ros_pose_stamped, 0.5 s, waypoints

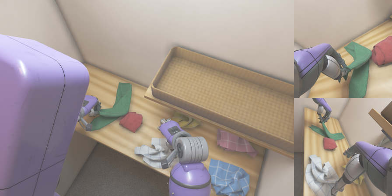R 380 -131 963, 0 0 -100, 65 76 0, 96, tips 15 -12 123, 21 106 124, 4 107 125, -13 107 122. L 393 214 887, 12 2 -99, -98 -15 -12, 0, tips 16 -43 122, 21 -58 125, 4 -57 125, -12 -54 121. Base. Camera 132 -212 1748, 42 26 -87, 44 -90 -5
right_pose: {position: {x: 0.3800, y: -0.1305, z: 0.9626}, orientation: {x: -0.344, y: -0.939, z: 0.000, w: 0.001}}
right_gripper: {position: 0.0960}
right_thumb: {thumb_x: 0.0151, thumb_y: -0.0121, thumb_z: 0.1231}
right_index: {index_x: 0.0210, index_y: 0.1060, index_z: 0.1241}
right_middle: {middle_x: 0.0040, middle_y: 0.1065, middle_z: 0.1253}
right_ring: {ring_x: -0.0125, ring_y: 0.1067, ring_z: 0.1216}
left_pose: {position: {x: 0.3934, y: 0.2144, z: 0.8868}, orientation: {x: -0.757, y: 0.651, z: -0.040, w: 0.045}}
left_gripper: {position: 0.0000}
left_thumb: {thumb_x: 0.0162, thumb_y: -0.0430, thumb_z: 0.1221}
left_index: {index_x: 0.0207, index_y: -0.0585, index_z: 0.1250}
left_middle: {middle_x: 0.0041, middle_y: -0.0574, middle_z: 0.1245}
left_ring: {ring_x: -0.0120, ring_y: -0.0538, ring_z: 0.1214}
base: {forward: 0.0000, left: 0.0000, turn_left: 0.000}

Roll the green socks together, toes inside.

right_pose: {position: {x: 0.3804, y: -0.1303, z: 0.9629}, orientation: {x: -0.344, y: -0.939, z: 0.003, w: -0.002}}
right_thumb: {thumb_x: 0.0149, thumb_y: -0.0120, thumb_z: 0.1231}
right_index: {index_x: 0.0211, index_y: 0.1056, index_z: 0.1243}
right_middle: {middle_x: 0.0039, middle_y: 0.1063, middle_z: 0.1253}
right_ring: {ring_x: -0.0126, ring_y: 0.1067, ring_z: 0.1216}
left_pose: {position: {x: 0.3750, y: 0.2189, z: 0.8533}, orientation: {x: -0.757, y: 0.650, z: -0.040, w: 0.044}}
left_thumb: {thumb_x: 0.0163, thumb_y: -0.0529, thumb_z: 0.1181}
left_index: {index_x: 0.0203, index_y: -0.0496, index_z: 0.1218}
left_middle: {middle_x: 0.0045, middle_y: -0.0543, middle_z: 0.1235}
left_ring: {ring_x: -0.0121, ring_y: -0.0537, ring_z: 0.1214}
base: {forward: -0.0005, left: 0.0002, turn_left: 0.000}
